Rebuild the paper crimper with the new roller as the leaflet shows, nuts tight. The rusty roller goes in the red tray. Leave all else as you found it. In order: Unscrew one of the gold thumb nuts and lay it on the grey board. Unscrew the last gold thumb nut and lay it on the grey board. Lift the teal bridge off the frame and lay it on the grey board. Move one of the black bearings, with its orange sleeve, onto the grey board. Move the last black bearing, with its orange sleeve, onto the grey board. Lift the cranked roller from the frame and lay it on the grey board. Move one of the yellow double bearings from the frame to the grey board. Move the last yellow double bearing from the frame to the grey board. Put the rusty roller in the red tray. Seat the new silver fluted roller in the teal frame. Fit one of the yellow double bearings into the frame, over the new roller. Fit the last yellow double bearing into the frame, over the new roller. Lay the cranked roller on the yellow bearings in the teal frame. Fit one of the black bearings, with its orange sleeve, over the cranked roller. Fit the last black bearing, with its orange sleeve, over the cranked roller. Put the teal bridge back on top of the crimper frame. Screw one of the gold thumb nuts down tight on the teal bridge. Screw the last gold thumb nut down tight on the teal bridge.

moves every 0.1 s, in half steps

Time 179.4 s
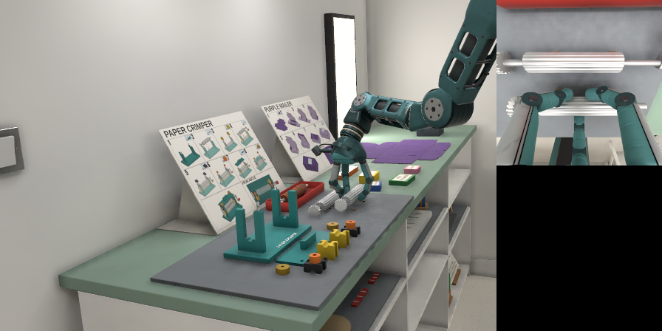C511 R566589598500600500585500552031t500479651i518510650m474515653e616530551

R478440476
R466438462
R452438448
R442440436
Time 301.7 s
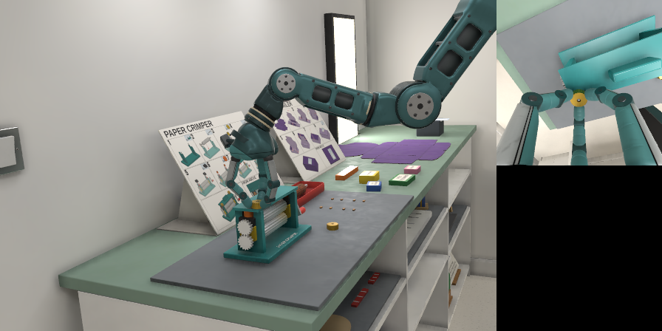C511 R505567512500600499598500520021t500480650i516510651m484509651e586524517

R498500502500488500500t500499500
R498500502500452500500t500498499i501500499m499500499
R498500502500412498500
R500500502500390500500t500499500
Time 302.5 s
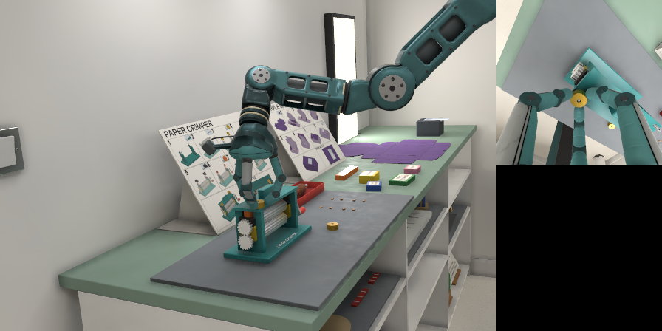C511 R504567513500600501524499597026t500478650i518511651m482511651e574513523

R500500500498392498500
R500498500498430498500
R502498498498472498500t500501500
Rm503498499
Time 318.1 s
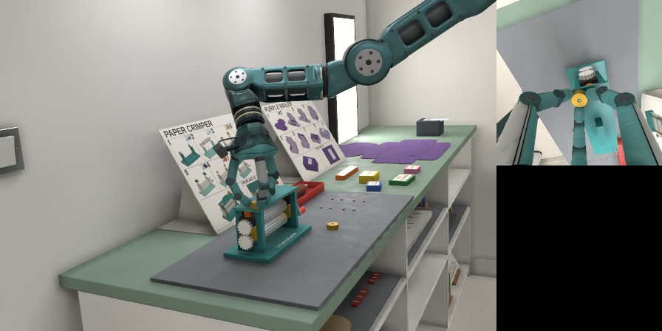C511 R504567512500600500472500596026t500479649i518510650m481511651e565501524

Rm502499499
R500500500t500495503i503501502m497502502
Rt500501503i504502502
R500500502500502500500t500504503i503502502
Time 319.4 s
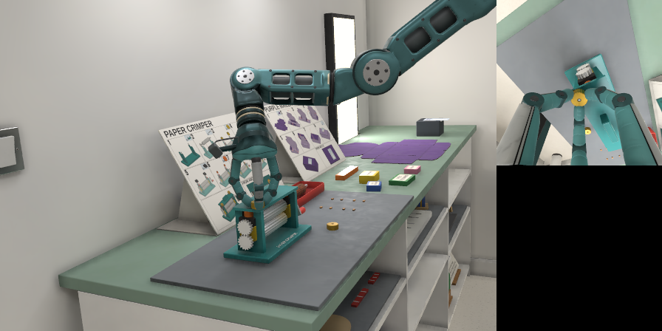C511 R505567513501600500498500600020t500481651i516509651m485508650e568507524

R498498500500566502500m531482476
R496498499500566502500
R496498499500562500500
R496498499500550500500
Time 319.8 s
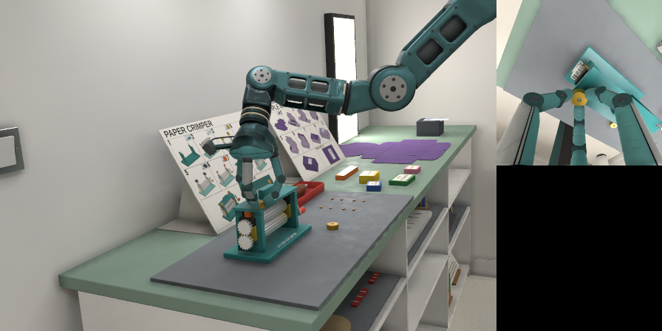C511 R505567513501600500540500592020t500481651i516509651m486508650e576515523

R496498499500534500500t500526484i467479473m530482476
R496498499502526502500i467479473m530482476
R496498499502524502500i467478473m530482476
R496498499500524500500i467478473m530482476
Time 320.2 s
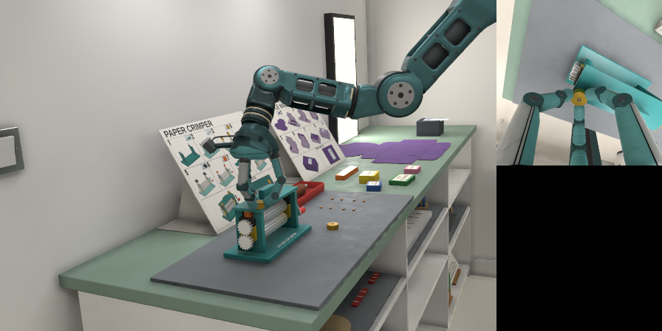C511 R505567512500600500555500583020t500481651i517510651m486508650e579518522

R496498501500524500500i467478473m530481477
R498500500500500500500i467478473m529481477
Ri467478473m529481477
R498500500t500527484i467477473m529481477
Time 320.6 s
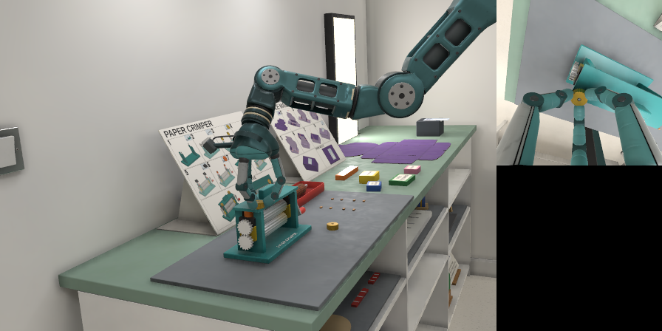C511 R505567512500600499557500582020t500481651i517510651m486508650e580519522

Ri467477473m529481477
Ri467477473m529481477
Rt500525485i468479474m528482478
Rt500513494i483488490m514491491
Rt500499500i499500500m501500500
R498500500500498500500i501500500m499500500
Rt500499500i501501500m499501500
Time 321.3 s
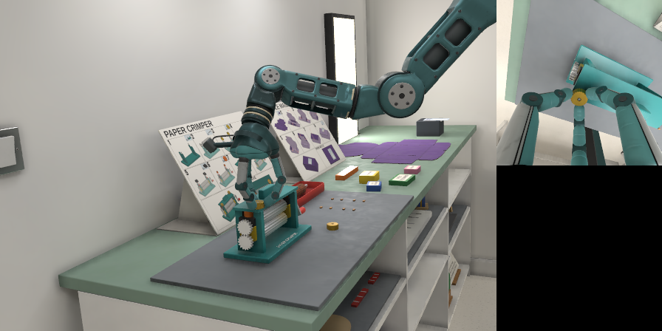C511 R505567512500600499557500582024t500479651i518511652m484509651e580519522

Rt500499500i501501500m499501500
Rt500497500i502501500m498501500
Rt500494500i505503500m494503500
Rt500494501m492504501
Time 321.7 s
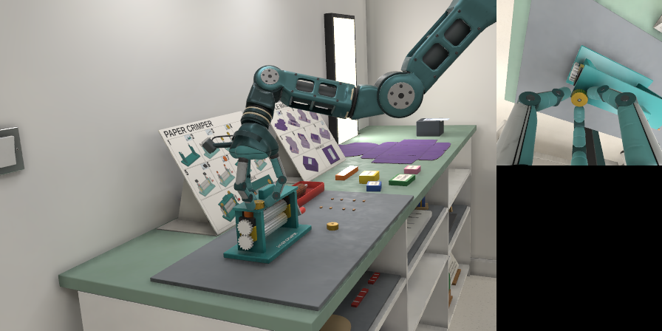C511 R504567512500600499557500582032t500474651i521512652m480511651e579519522

Ri504502501m494503501
R502498500
R502490500
R502482500
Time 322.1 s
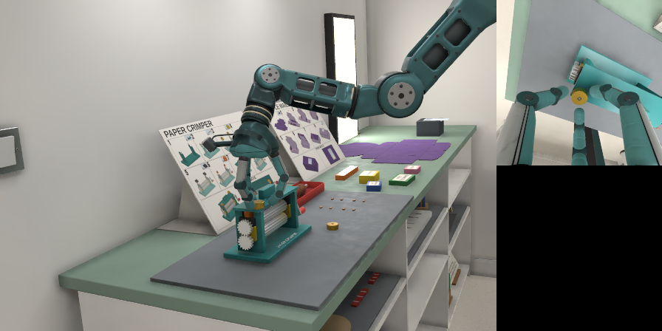C511 R505566512500600499556500583039t500472652i524514652m476514652e580519522

R502474502
R505470505500502500500
R516472517500506500500t500504499i495497498m504498499
R530478527500508498500t500501500i499500500m500500501
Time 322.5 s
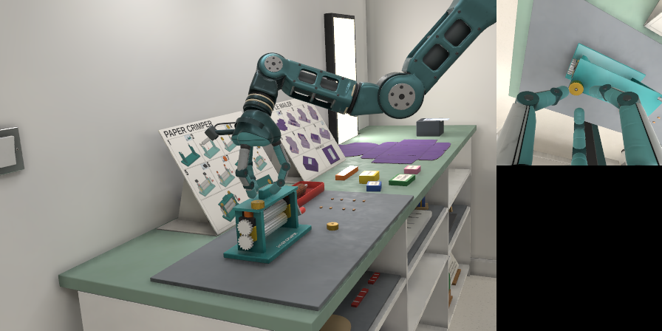C511 R507560515500600500559500581036t500473652i522513652m477513652e580519522

R544488540500512498500t500505499i494496498m505497499
R555498549500514500500t500499501i502501501m499501501
R563508559500518500500
R570516566500520500500
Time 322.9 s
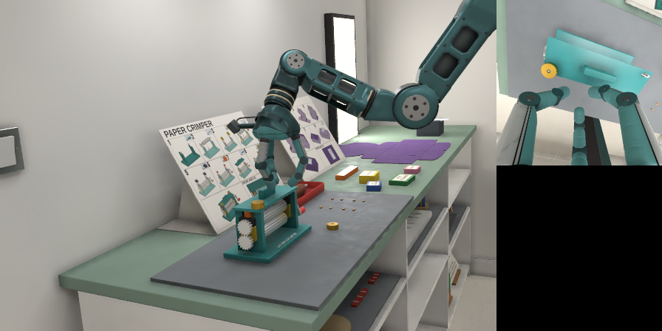C511 R518560525500600499567501574036t500474653i523513652m477513652e589526526

R574526569500520498500
R576532569500520498500
R574540569502520498500
R570546566502520498500
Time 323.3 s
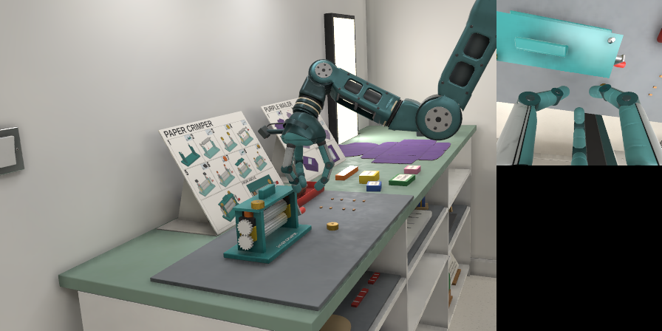C511 R534568540500600500577500564037t500473653i524514652m477513653e603533529

R565554561500520498500
R558560554500518500500
R547564544502514500500
R537562532502510500500
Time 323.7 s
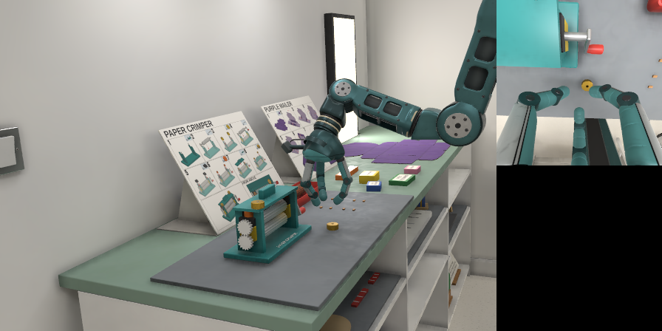C511 R544578549500600499584500555037t500473653i524514652m477513653e615537529

R525556522
R514548512500504500500
R505536505
R502524502
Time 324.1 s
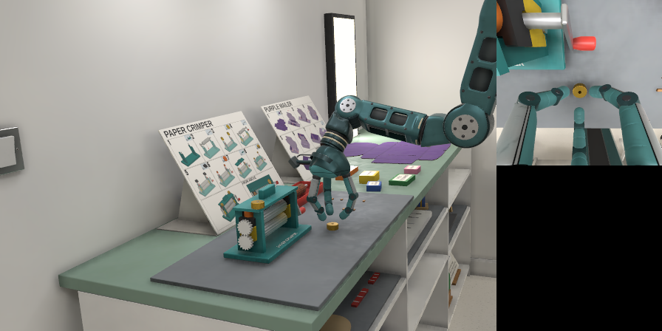C511 R548589553500600499585500552037t500473653i524514652m477513653e619538528

R500512502
hold
hold
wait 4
R502502498
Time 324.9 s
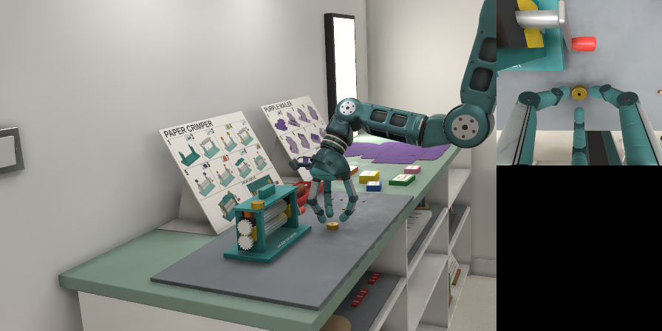C511 R548590553500600500585500552037t500473653i524514652m477513653e619538528

R502506498502500498500
R500516500
R500522500
R500520500
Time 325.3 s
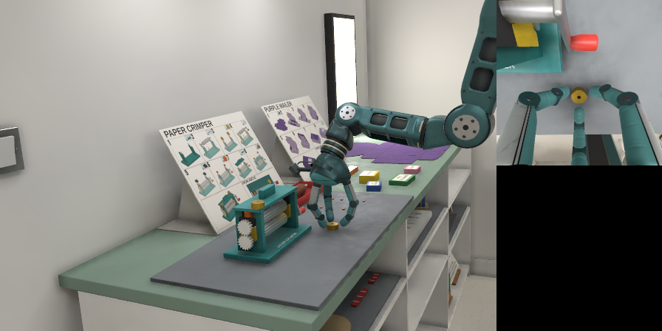C511 R548593553501600501585499552037t500473653i524514653m477513653e619538527

R500516500
R500510500
hold
hold
Rt500504500i498499500m503499500
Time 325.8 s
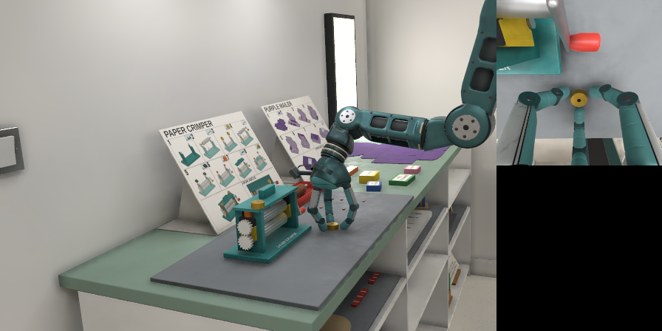C511 R548595553501600501585499552037t500473653i524514653m477513653e619538527

Rt500506500i496497500m504497500
hold
Rt500506500i495497500m505497500
Ri495497500m505497500
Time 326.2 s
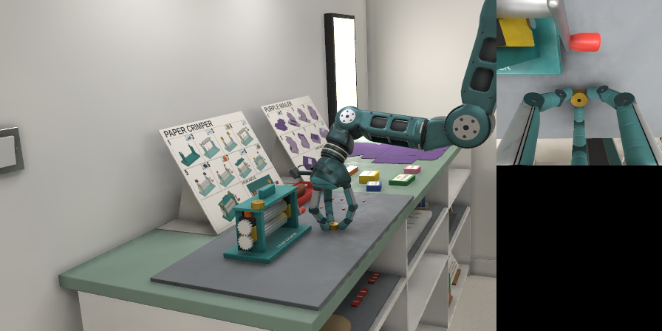C511 R548595553501600501585499552027t500479653i520511653m481511653e619538527

hold
Rt500504497i495497497m505497497
Rt500508495i490494494m510494494
Rt500511494i487492492m513492492
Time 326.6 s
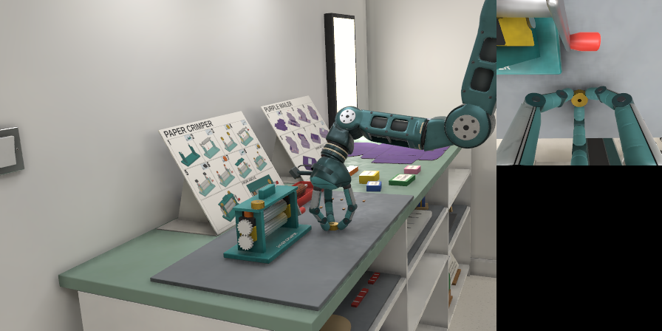C511 R548595553501600501585499552023t500481652i518510652m483510652e619538527

hold
Rt500510496
Ri488493494
R500498500
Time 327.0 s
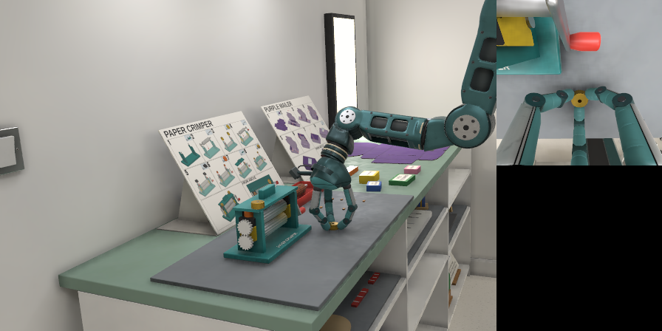C511 R548595553501600501585499552022t500482652i517510652m483510652e619538527

R500496500
R500488500
R500478500
R498462500500498500500
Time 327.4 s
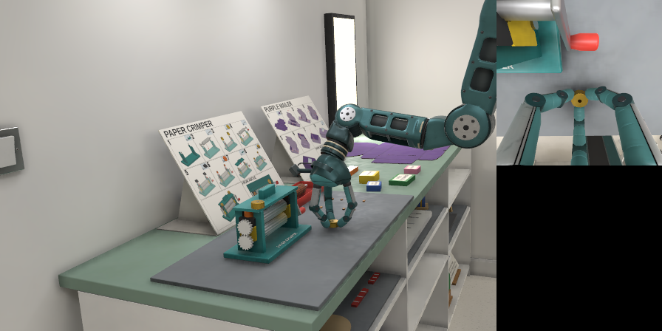C511 R548593553501600501585499552022t500482652i517510652m483510652e619538527

R492448501500494500500
R484434501500486500500
R473428502500480500500
R463430504498472500500
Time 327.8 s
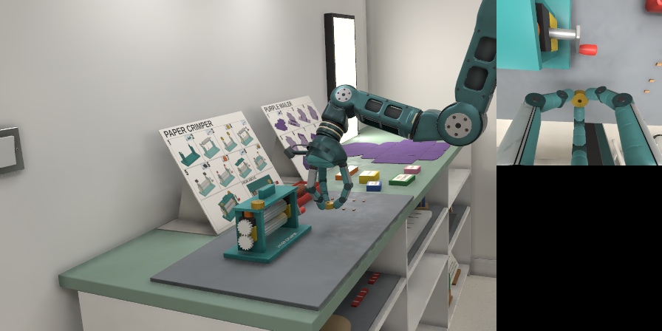C511 R545580553500600501581499559022t500482652i517510652m483510652e614536530

R457436505498468500500
R453442504500464500500
R451448504500462500500
R449454504500460498500
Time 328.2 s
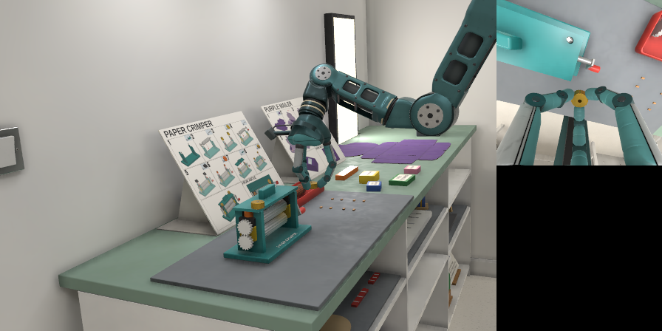C511 R535568554500600501563499577022t500482652i517510652m483510652e602530536

R449460504498460498500
R451466504498460500500
R452472506500462500500
R455476505500466502500
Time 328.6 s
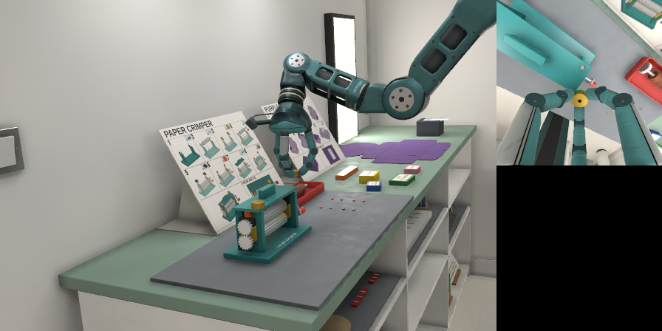C511 R525561555501600501539499592022t500482652i517510652m483510652e588521542

R461482502500470502500
R469488503500476500500
R473492502500480500500
R482496501500486500500
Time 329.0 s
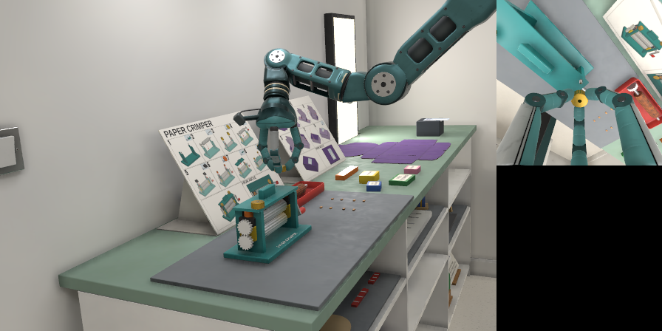C511 R518558555500600500521500598022t500482652i517510652m483510652e580513544

R488502502500490500500
hold
hold
hold
hold
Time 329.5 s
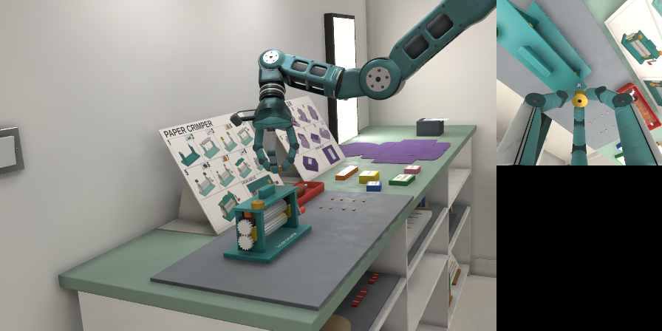C511 R516558556500600500517500599022t500482652i517510652m483510652e578511545

hold
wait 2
R498504498
R498512498
R496520497
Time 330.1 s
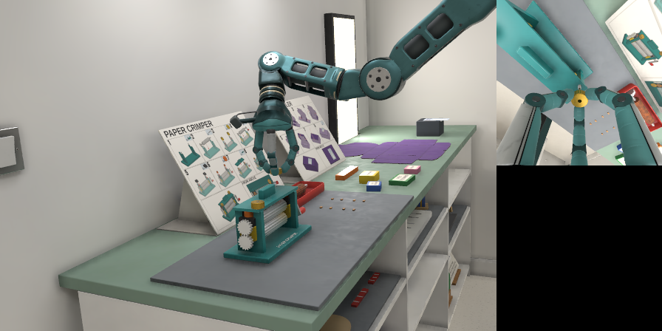C511 R516560555500600500517500599022t500482652i517510652m483510652e578511545

R494522497
R494518497
R496514499500498502500
R498508500
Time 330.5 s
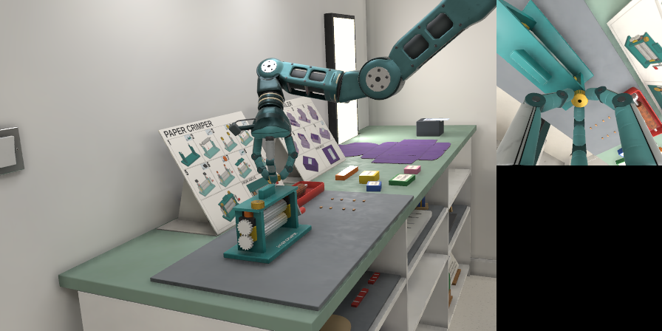C511 R515564555500600500516500599022t500482652i517510652m483510652e578511544

R500502500500500500500
hold
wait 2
R502502500
R502506500
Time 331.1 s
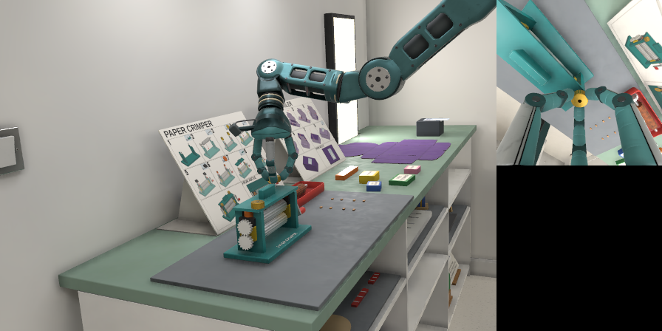C511 R515564555500600500516500599022t500482652i517510652m483510652e578511544

R502508500t500509497m513492493
R500510500
R500510500
R500508500
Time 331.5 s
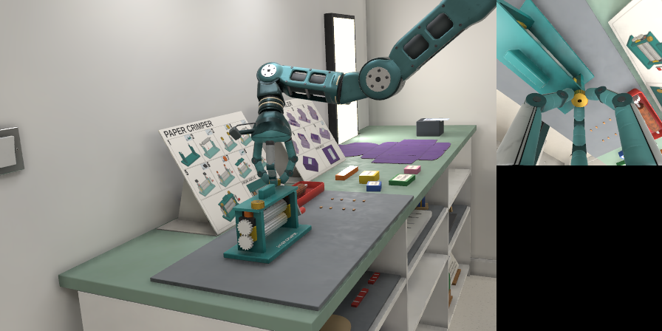C511 R515566555500600500516500599022t500482652i517510652m483510652e578511544

R502506500
hold
hold
Rt500505498i493496497m507496497
R500502500500510498500t500501500i499500500m500500501
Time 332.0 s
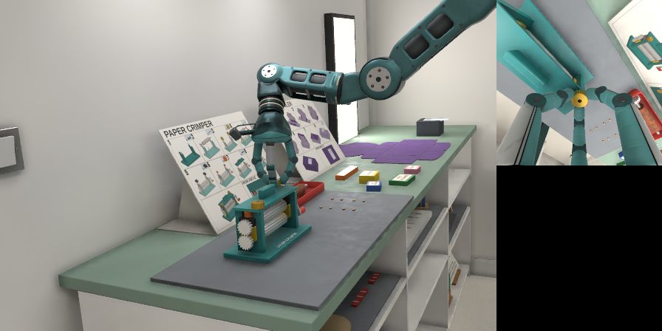C511 R515566555500600500516500599022t500482652i517510652m483510652e578511544

R500504500500544500500t500501500m501500500
R500504500500580500500t500501500i499500500m501500500
R502504500500600500500
R502502500500604500500t500501499
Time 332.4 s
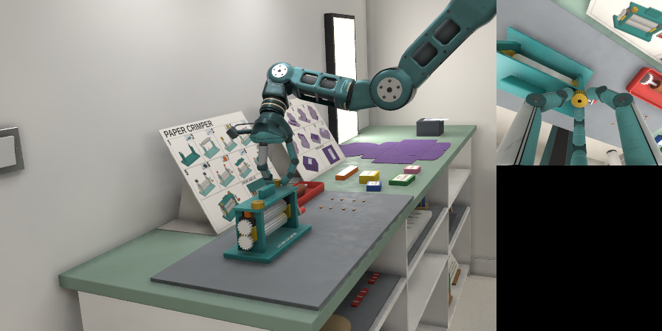C511 R515567555501600500559499581025t500480653i519511652m482510653e584518541

R502502500500604500500
R500502500500604500500t500502499i498499499m501499499
R500500500502604500500t500503499
R500500500502598502500t500500499i500500499m498501499
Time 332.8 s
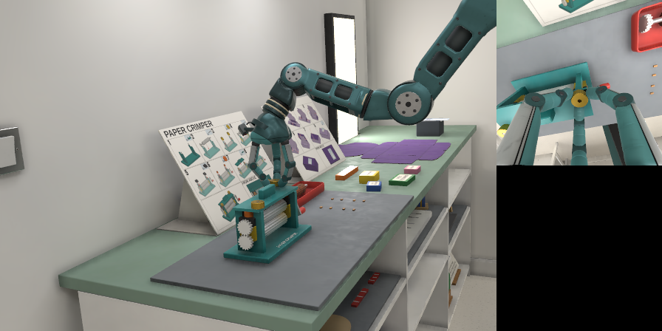C511 R515567555501600500598499520025t500480653i519511652m483510652e591525535

R500498500502566502500t500499499i502501499m496502500
R500498502502520500500m496502500
R502498502500460498500t500499499i502501499m499501500
R502500502500414500500i500500501
